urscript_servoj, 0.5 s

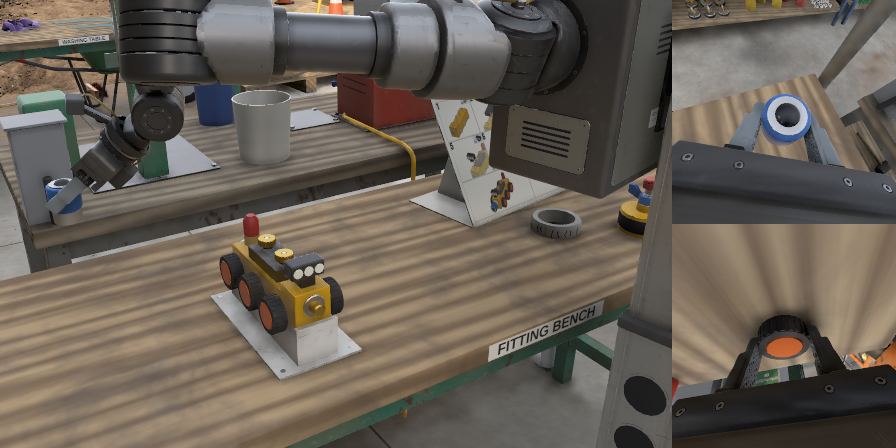R joints 80 71 -121 69 -59 -14 17, 362 -758 839, -11 -41 -91, 97 -25 -1, 54. L joints 108 65 -121 101 -63 -44 -15, 581 608 1048, 53 55 -64, 71 -70 0, 47. Torso joints 796. Base. Camera -398 968 1448, 66 -62 -42, -69 -73 -1
servoj([1.4034, 1.2449, -2.1069, 1.2088, -1.0268, -0.2391, 0.3011]) # right
rq_move(129) # right
servoj([1.8793, 1.1399, -2.1179, 1.7567, -1.0922, -0.7759, -0.2610]) # left
rq_move(147) # left
set_torso([0.796])
set_base([0.000, 0.000, 0.0000])

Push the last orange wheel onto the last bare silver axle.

servoj([1.4661, 1.2775, -2.0852, 1.2498, -1.0954, -0.2585, 0.2902]) # right
rq_move(151) # right
servoj([1.8803, 1.1412, -2.1176, 1.7589, -1.0932, -0.7774, -0.2601]) # left
rq_move(169) # left
set_base([0.000, 0.000, -0.0002])
